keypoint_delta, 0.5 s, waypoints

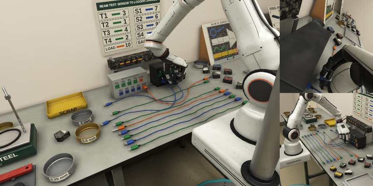R 155 491 995, -2 100 3, 91 1 41, 9, tips 21 51 176, 33 80 178, 8 81 177, -15 61 80, -31 59 72. Base. Camera 539, -4 49 87, 100 9 0

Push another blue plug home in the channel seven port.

R489500522509499503493499495t504528489i498486495m500488494r500501500l501500500 B500500500
